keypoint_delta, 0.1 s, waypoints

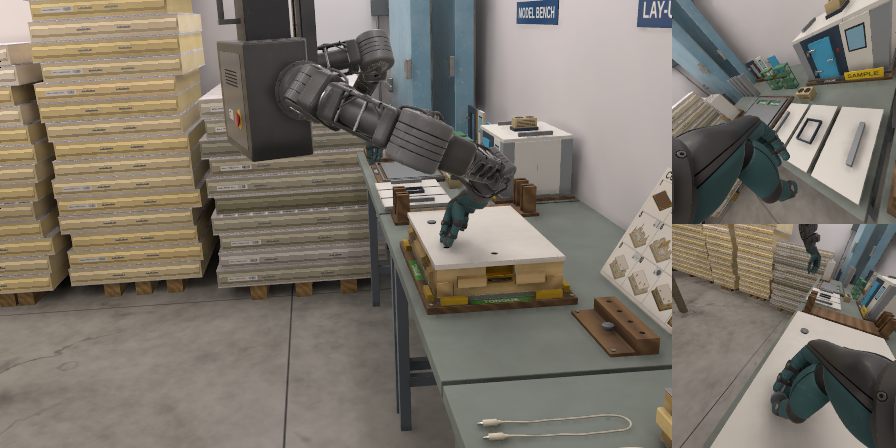R 240 528 1528, -35 93 -13, -10 10 99, 9, tips 15 29 125, 24 54 126, 6 52 125, -10 41 59. L 106 482 2292, 1 100 0, -51 1 -86, 30, tips 15 -24 124, 21 -69 125, 4 -69 125, -13 -69 122. Base. Camera 657, -2 30 95, 100 6 0

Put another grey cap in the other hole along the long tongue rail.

R498500501504499488503502507t500494500i500506500m500506500r500500500 L500500501501499498500500498t500500500i500499500m500500500r500500500 B500500500
